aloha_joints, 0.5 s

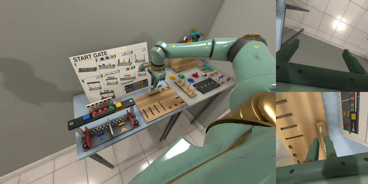R joints 102 70 -104 105 -119 91 -73, 463 -385 98, 1 3 -100, 99 -17 0, 16. L joints 141 58 -128 105 -102 100 -172, 475 338 249, 0 0 -100, 0 100 0, 110. Torso joints 277. Base. Camera 155 -46 530, 54 -39 -74, -58 -81 0
[2.458, 1.019, -2.236, 1.834, -1.779, 1.749, -3.007, 1.00, 1.772, 1.229, -1.824, 1.831, -2.072, 1.582, -1.271, 0.15, 0.277, 0.000, 0.000, 0.000]

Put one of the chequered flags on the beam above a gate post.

[2.458, 1.019, -2.237, 1.834, -1.779, 1.749, -3.007, 1.00, 1.686, 1.205, -1.826, 1.794, -2.068, 1.477, -1.224, 0.15, 0.277, 0.000, 0.000, 0.000]
